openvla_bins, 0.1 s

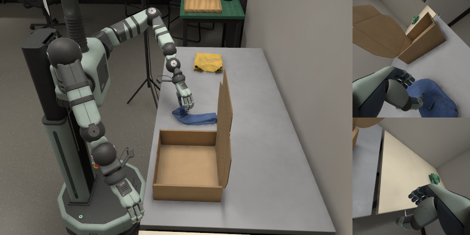R -130 279 904, 0 78 63, 66 47 -58, 50, tips 13 8 104, 17 70 105, 3 71 105, -11 71 102. L 36 -53 1430, 6 84 53, -51 -43 74, 40, tips 12 -13 104, 18 -66 106, 3 -66 105, -11 -67 102. Base. Camera 1702, 0 -78 -63

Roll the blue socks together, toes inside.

128 128 128 128 128 128 157 128 128 128 128 128 128 128 128 128 128 128 128 123 122 134 129 128 128 179 128 131 128 128 125 128 128 125 128 128 125 128 128 128 128
